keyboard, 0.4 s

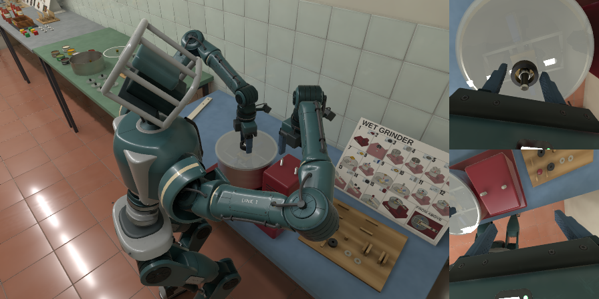R 190 598 645, 0 100 0, 63 0 -78, 110. L 55 727 883, 0 100 0, 23 0 -97, 63. Base. Camera 952, -2 65 76, 100 4 0

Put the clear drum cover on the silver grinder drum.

L> r13 s1
